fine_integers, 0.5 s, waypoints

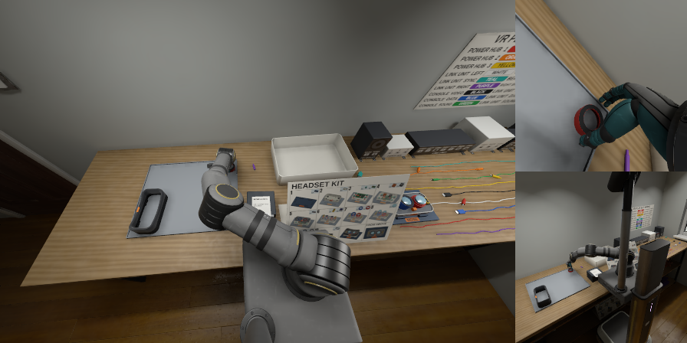R 573 250 821, 0 0 -100, 100 2 0, 67, tips 12 0 105, 18 79 106, 3 80 105. Base. Head -5 55. Camera 12 153 1543, 57 -5 -82, -9 -100 0
57334,25035,82095,-22034,-22391,30,6724,1233,-32,10454,1772,7936,10551,298,7968,10542,0,0,0,-893,9598

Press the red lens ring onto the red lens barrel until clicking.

57368,24706,80262,-22049,-22405,-152,6711,1233,-74,10453,1772,7952,10549,300,7951,10542,21,19,0,-894,9596
